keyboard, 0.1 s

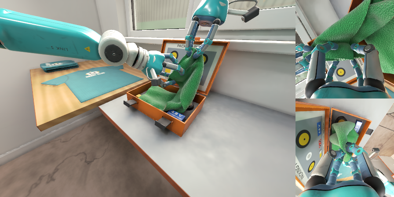R 142 48 336, -23 97 -6, -93 -24 -29, 0, tips 0 -4 122, 13 0 125, 0 10 123, -6 0 125. L 96 120 347, 85 42 31, -21 82 -53, 46, tips 0 29 123, 30 0 123, 0 -30 123, -30 0 123. Base. Head 0 33. Camera 261, 0 55 84, 100 0 0

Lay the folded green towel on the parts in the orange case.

L> x9 thumb 0 -2 0 index -1 0 0 middle 0 1 0 ring 1 0 0
